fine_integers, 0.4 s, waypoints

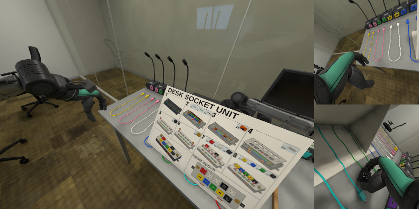R 559 -198 828, 0 0 -100, 20 98 0, 43, tips 15 18 124, 24 76 125, 7 77 125, -10 40 65, -21 39 59. L 457 285 993, -2 1 -100, -100 0 2, 55, tips 15 -12 125, 24 -82 125, 6 -82 125, -10 -40 66, -21 -39 60. Base. Head 5 29. Camera 160 9 1281, 79 8 -61, 9 -100 -1
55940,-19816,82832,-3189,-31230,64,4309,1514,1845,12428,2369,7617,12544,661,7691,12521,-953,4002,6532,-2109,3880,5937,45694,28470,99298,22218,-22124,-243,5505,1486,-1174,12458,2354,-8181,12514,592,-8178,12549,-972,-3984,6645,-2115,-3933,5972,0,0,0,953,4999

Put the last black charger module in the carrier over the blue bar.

55936,-19814,82886,-3190,-31230,60,2591,1628,3571,12110,2326,6934,12437,611,7062,12368,-1029,4049,6300,-2130,3924,5684,45687,28461,99294,22216,-22124,-244,5553,1452,-1154,12454,2346,-8273,12526,616,-8183,12593,-977,-3977,6647,-2083,-3942,5898,-9,-12,0,953,4999
